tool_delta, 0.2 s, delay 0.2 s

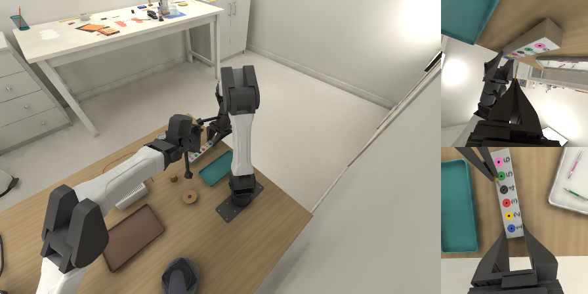R -44 622 544, -25 92 -30, -75 2 67, 32. L -90 559 486, 28 52 81, -95 3 31, 2. Camera 1441, 0 77 64, 100 0 0

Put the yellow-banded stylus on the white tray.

R500500500500500500490 L493500497502500507498
